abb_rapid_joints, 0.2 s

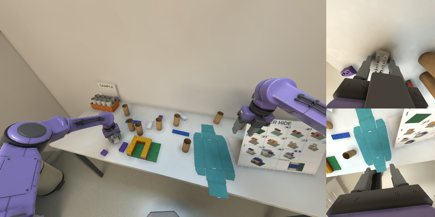R joints 127 80 69 116 -34 -126 -85, 421 -357 308, 0 0 -100, -26 -97 0, 51. L joints 98 33 38 68 -44 -60 66, 586 317 19, 0 0 -100, 50 -87 0, 51. Torso joints 795. Base. Camera 133 -2 717, 74 -2 -68, -3 -100 0
T_ROB_R: MoveAbsJ [126.8,79.9,68.6,115.9,-33.5,-125.6,-84.9], vmax, fine, tool0;
T_ROB_R: g_MoveTo 51.4;
T_ROB_L: MoveAbsJ [98.5,32.9,38.3,67.5,-43.6,-60.2,66.4], vmax, fine, tool0;
T_ROB_L: g_MoveTo 51.4;
Set_torso [795.3];
Set_base [0.0,0.0,0.0];

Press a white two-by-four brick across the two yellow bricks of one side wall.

T_ROB_R: g_MoveTo 52.0;
T_ROB_L: g_MoveTo 20.4;
Set_base [-0.2,0.0,0.0];
